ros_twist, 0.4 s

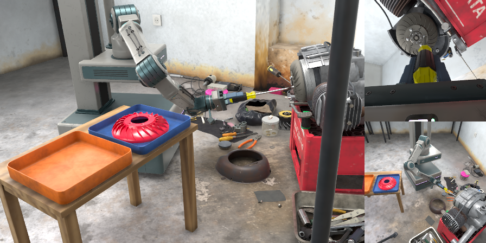R 564 -12 336, 97 13 18, 6 64 -77, 31. Base. Camera 746 -1589 952, -25 87 -42, 97 25 -6

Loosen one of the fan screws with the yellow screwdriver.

twist: {linear: {x: 0.003, y: -0.005, z: -0.002}, angular: {x: 0.00, y: 0.00, z: 0.00}}
gripper: {position: 0.021}
cmd_vel: {linear: {x: 0.000, y: 0.000}, angular: {z: 0.000}}
